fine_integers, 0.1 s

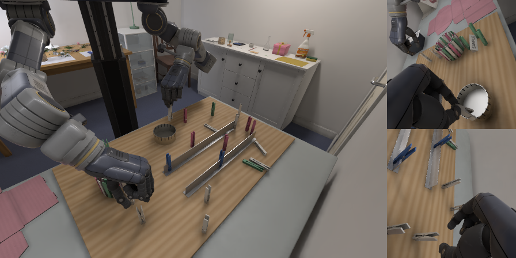R 708 -24 113, 31 -3 -95, 9 100 0, 13, tips 15 27 124, 15 67 125, 6 43 74, -10 40 66, -21 39 59. L 394 162 142, 5 -6 -100, -65 75 -8, 0, tips 16 -40 123, 16 -55 124, 7 -45 63, -10 -42 56, -22 -42 51. Base. Camera 942 -14 473, -70 36 -61, 42 90 4
70822,-2406,11303,1338,28241,-253,1343,1487,2662,12409,1536,6661,12513,644,4349,7397,-964,4044,6618,-2124,3918,5935,39368,16209,14175,-10878,29152,-1134,0,1569,-3976,12281,1635,-5485,12412,663,-4483,6306,-1038,-4203,5612,-2199,-4190,5092,0,0,0

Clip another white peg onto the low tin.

70767,-2388,9114,1400,28231,-261,966,1487,3062,12409,1536,6361,12513,604,4353,7312,-970,4068,6611,-2104,3919,5943,39408,16209,11517,-10884,29140,-1162,56,1769,-5176,11881,1801,-4298,11895,658,-4487,6301,-1060,-4223,5603,-2128,-4107,5137,0,0,-2
